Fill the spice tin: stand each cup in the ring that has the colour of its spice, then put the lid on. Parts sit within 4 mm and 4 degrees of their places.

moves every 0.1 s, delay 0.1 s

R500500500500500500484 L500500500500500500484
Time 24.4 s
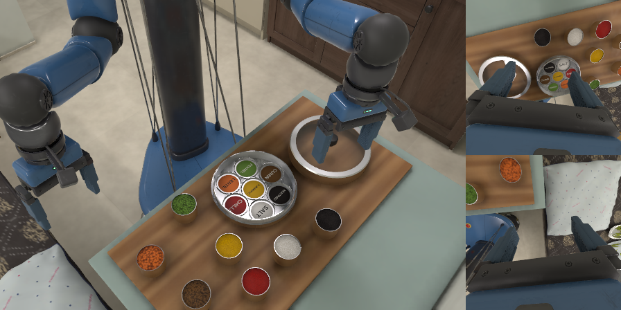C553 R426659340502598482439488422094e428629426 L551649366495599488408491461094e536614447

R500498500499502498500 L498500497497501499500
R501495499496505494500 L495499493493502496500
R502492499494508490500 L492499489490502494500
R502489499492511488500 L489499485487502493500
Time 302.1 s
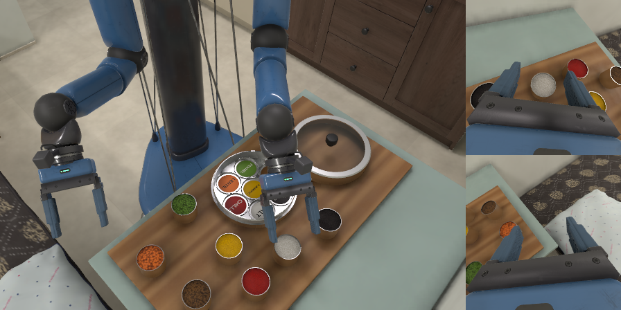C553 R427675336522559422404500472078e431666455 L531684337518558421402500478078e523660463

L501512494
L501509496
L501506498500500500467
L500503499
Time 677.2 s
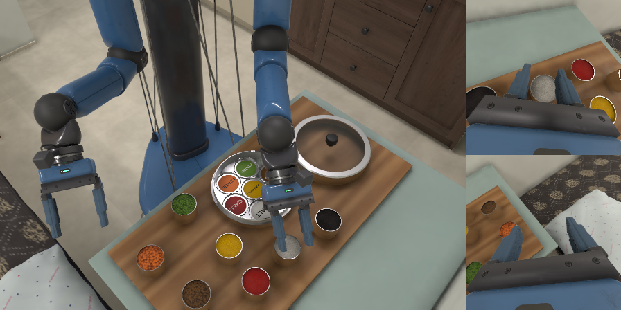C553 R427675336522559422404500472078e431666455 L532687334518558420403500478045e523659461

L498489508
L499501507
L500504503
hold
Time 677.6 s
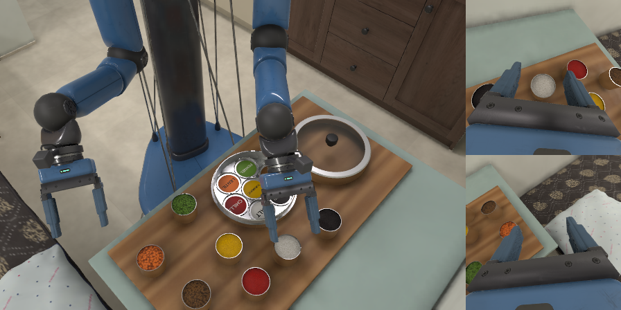C553 R427675336522559422404500472078e431666455 L531683338518558421403500478078e523660463

hold
hold
L501506498
L501513495
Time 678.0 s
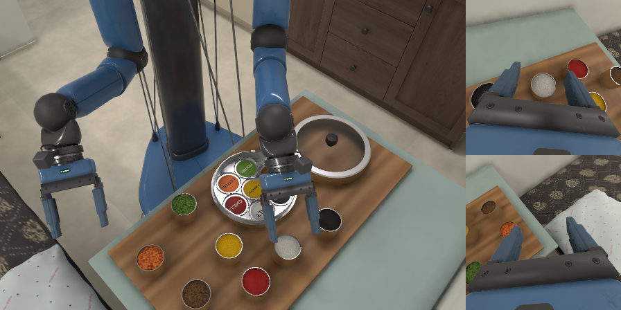C553 R427675336522559422404500472078e431666455 L531683337518558420403500478078e523660464

L501514494
L501512495
L501509496
L501506498500500500467
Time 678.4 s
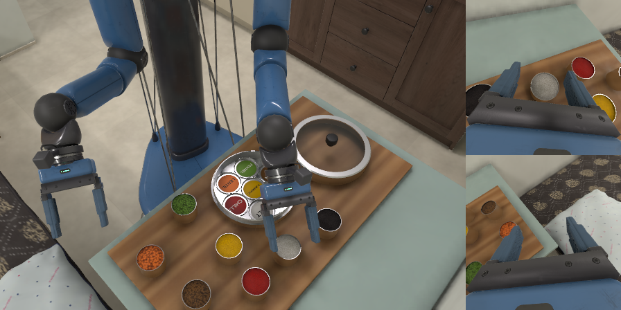C553 R427675336522559422404500472078e431666455 L532689335518558421403500478078e523659462

L500503499
L500502499
hold
L500500500
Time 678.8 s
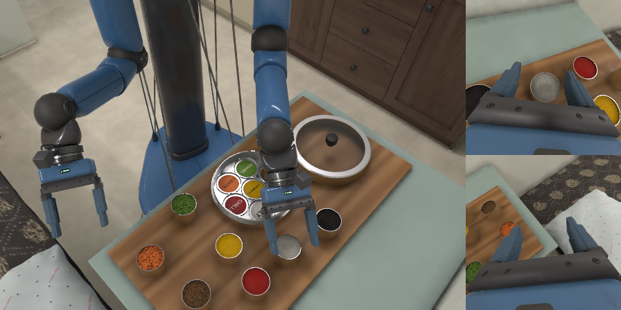C553 R427675336522559422404500472078e431666455 L532691334518558421403500478068e523659461

hold
hold
hold
hold
L500492501
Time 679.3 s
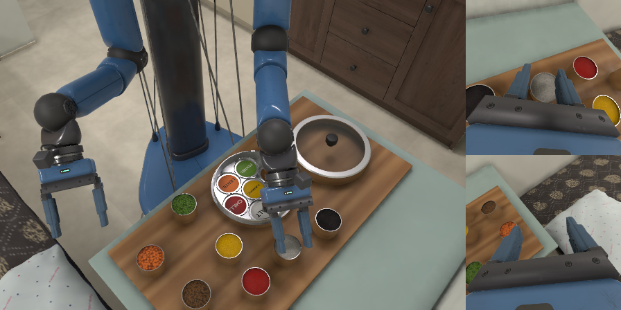C553 R427675336522559422404500472078e431666455 L532691334518558421403500478045e523659461

L500484501500500500533
L499479504
L498478507
L498489508
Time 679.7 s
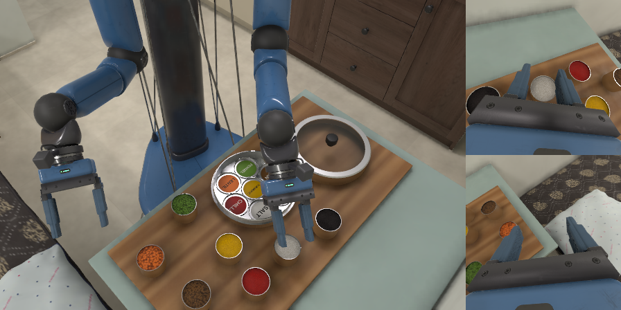C553 R427675336522559422404500472078e431666455 L532684336518558421403500478053e523659461

L499501506
L500504503
hold
hold
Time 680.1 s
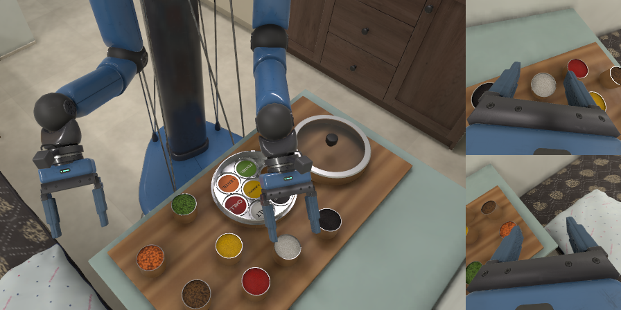C553 R427675336522559422404500472078e431666455 L531683338518558421403500478078e523660464

hold
L500506498
L501512495
L501514494
L501513494
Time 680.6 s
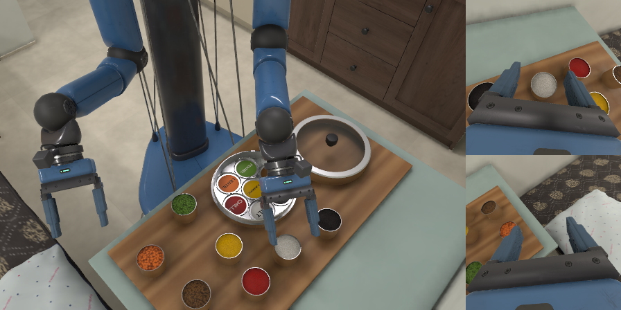C553 R427675336522559422404500472078e431666455 L531686337518558421403500478078e523659463

L501509495
L501506497500500500467
L500503499
L500502500
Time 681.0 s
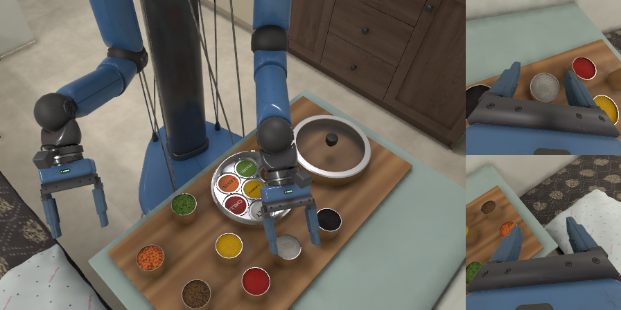C553 R427675336522559422404500472078e431666455 L532690335518558421403500478078e523659461

hold
hold
hold
hold
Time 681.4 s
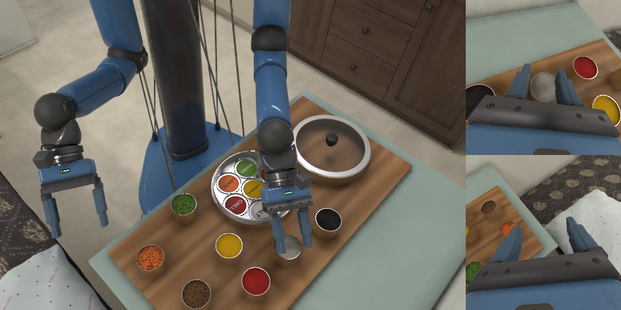C553 R427675336522559422404500472078e431666455 L532691334518558421403500478045e523659461

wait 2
L500492500
L500484501500500500533
L499478504
L498478508
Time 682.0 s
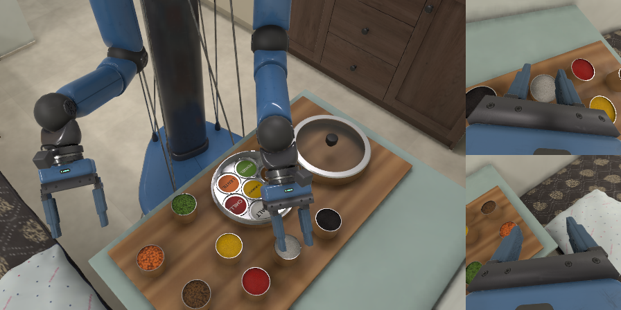C553 R427675336522559422404500472078e431666455 L532687335518558421403500478045e523659461

L498489508
L499502506
L500504503
hold
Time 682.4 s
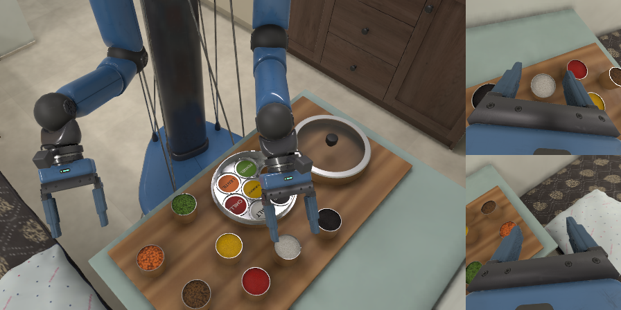C553 R427675336522559422404500472078e431666455 L531683338518558421403500478078e523660463

hold
L501507497
L501513495
L501514494
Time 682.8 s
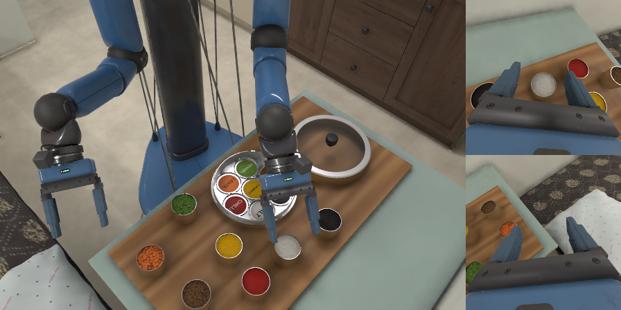C553 R427675336522559422404500472078e431666455 L531684337518558421403500478078e523660463

L501512494
L501509495
L501506498500500500467
L500503499
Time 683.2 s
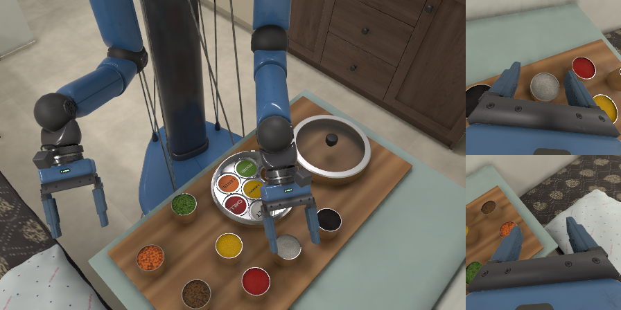C553 R427675336522559422404500472078e431666455 L532690335519558421403500478078e523659461

L500502499
hold
hold
hold
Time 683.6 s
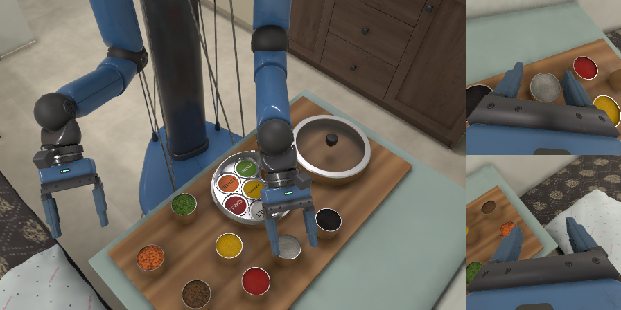C553 R427675336522559422404500472078e431666455 L532691334519558421403501478063e523658461

hold
hold
hold
L500492501
L500484501500500500533
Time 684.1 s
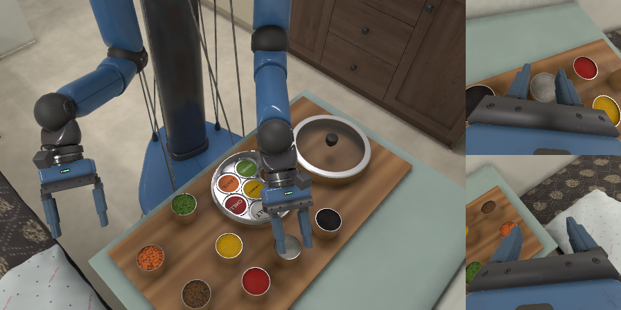C553 R427675336522559422404500472078e431666455 L532691334519558421403501478045e523658461

L499479504
L498478507
L498489508
L499501507
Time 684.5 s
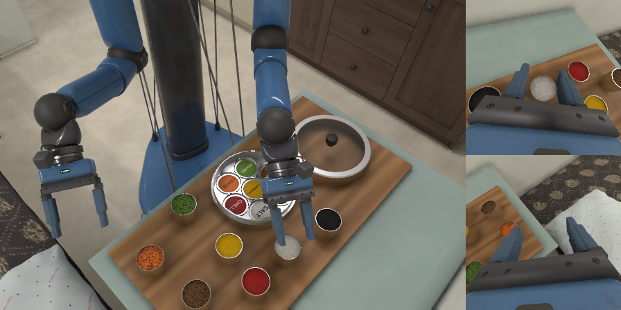C553 R427675336522559422404500472078e431666455 L532683336518558421403500478057e523659462

L500504504
hold
hold
L500507497
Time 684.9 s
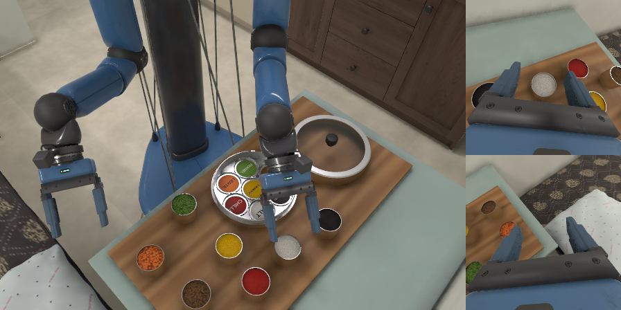C553 R427675336522559422404500472078e431666455 L531683338518558421403500478078e523660464

L501513494
L501514494
L501512494
L501509496
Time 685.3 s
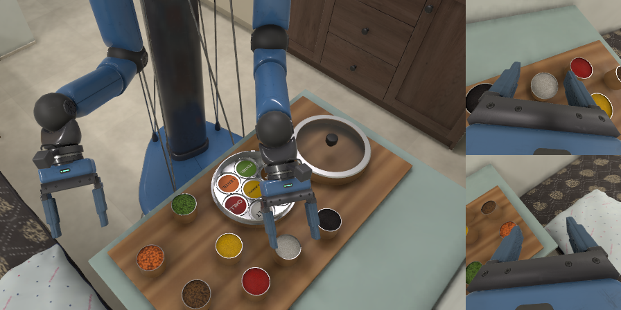C553 R427675336522559422404500472078e431666455 L532688336519558421403501478078e523659462

L501505498499500501467
L500503499
L500502499
hold
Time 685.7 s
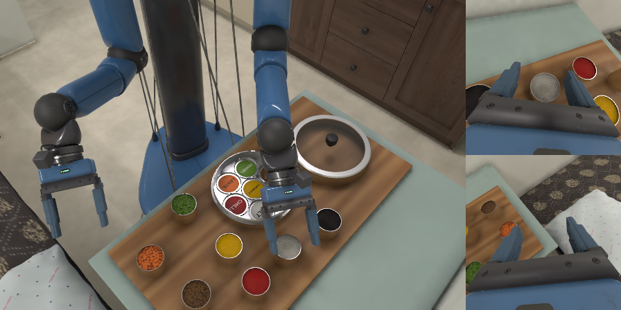C553 R427675336522559422404500472078e431666455 L532691335518558420403500478077e523659461

L500500500
hold
hold
hold
